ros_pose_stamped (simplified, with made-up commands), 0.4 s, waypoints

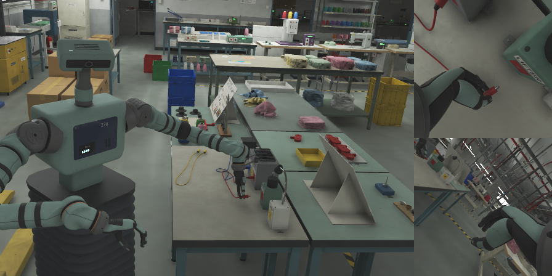R 501 -168 200, 30 30 -91, 58 70 42, 25, tips 12 21 104, 18 59 105, 4 58 105. L 389 548 51, 63 -54 -56, 40 -40 83, 8, tips 12 -30 104, 18 -51 105, 3 -50 105. Base. Camera 1286 -833 914, -59 73 -34, 76 65 5
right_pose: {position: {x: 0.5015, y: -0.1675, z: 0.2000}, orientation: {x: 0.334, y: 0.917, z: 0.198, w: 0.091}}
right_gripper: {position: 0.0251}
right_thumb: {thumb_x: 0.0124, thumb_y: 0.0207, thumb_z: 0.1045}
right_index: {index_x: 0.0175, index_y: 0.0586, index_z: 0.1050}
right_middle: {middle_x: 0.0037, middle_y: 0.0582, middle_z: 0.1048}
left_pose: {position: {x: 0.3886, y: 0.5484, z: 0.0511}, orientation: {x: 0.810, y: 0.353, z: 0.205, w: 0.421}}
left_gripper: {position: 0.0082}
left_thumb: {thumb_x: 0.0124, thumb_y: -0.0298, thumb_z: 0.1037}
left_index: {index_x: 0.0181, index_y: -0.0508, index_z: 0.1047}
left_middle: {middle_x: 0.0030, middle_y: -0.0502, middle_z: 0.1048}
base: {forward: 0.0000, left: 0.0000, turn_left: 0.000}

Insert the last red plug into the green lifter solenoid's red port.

right_pose: {position: {x: 0.5015, y: -0.1674, z: 0.2000}, orientation: {x: 0.335, y: 0.917, z: 0.198, w: 0.091}}
right_gripper: {position: 0.0250}
right_thumb: {thumb_x: 0.0130, thumb_y: 0.0200, thumb_z: 0.1044}
right_index: {index_x: 0.0176, index_y: 0.0587, index_z: 0.1049}
right_middle: {middle_x: 0.0039, middle_y: 0.0587, middle_z: 0.1048}
left_pose: {position: {x: 0.4036, y: 0.5621, z: 0.0526}, orientation: {x: 0.799, y: 0.380, z: 0.199, w: 0.422}}
left_gripper: {position: 0.0000}
left_thumb: {thumb_x: 0.0137, thumb_y: -0.0401, thumb_z: 0.1004}
left_index: {index_x: 0.0171, index_y: -0.0433, index_z: 0.1022}
left_middle: {middle_x: 0.0032, middle_y: -0.0470, middle_z: 0.1037}
base: {forward: 0.0001, left: -0.0001, turn_left: 0.000}
